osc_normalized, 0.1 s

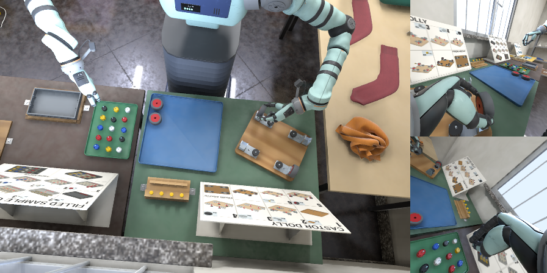R 472 -296 212, 14 8 -99, 81 57 17, 0, tips 9 36 102, 19 38 104, 3 42 106. L 364 282 82, -29 -73 -62, -93 38 0, 29, tips 12 -11 104, 12 -68 106, 5 -38 53. Base. Camera 841 56 1065, -33 2 -94, -13 99 6

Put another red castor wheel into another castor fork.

[0.000, 0.000, 0.000, 0.000, 0.000, 0.000, 1.00, 0.000, 0.000, 0.000, 0.000, 0.000, 0.000, 0.000, 0.000, 0.000, -0.003, 0.003, -0.016, 0.000, 0.000, 0.000, 0.65, 0.000, 0.000, 0.000, 0.000, 0.000, 0.000, 0.000, 0.000, 0.000, 0.000, 0.000, 0.000]
